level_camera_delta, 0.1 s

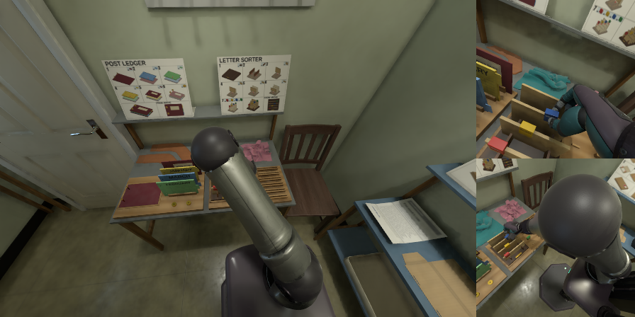R -51 705 539, -32 94 10, -9 -14 99, 2, tips 14 35 124, 16 59 126, 6 44 64, -10 42 58, -22 41 52. Base. Camera 867, 0 75 67, 100 0 0

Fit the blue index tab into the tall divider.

R502504500500500509498t502509498i501492498m500500500r500500500l500500500
